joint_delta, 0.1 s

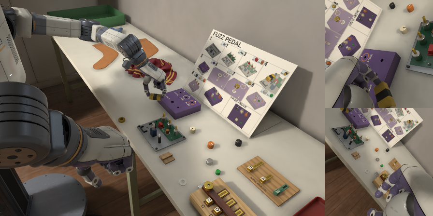R joints 75 103 -58 98 119 -77 -39, 399 -519 264, 0 0 -100, 80 59 0, 11, tips 15 29 124, 15 65 126, 6 44 74, -10 40 66, -21 39 60. L joints 71 24 -78 92 48 -67 45, 611 4 72, 0 0 -100, -91 42 0, 27, tips 15 -17 124, 15 -74 125, 7 -44 64, -9 -41 57, -21 -41 52. Torso joints 642. Base. Camera 427 -817 627, 20 78 -60, 97 -24 1

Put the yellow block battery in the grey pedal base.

R500500500500500500500499t500500500i499500500m500500500r500500500l500500500 L503387477495395343756485t501485498i502516497m500499498r499499499l500500500 B500500500
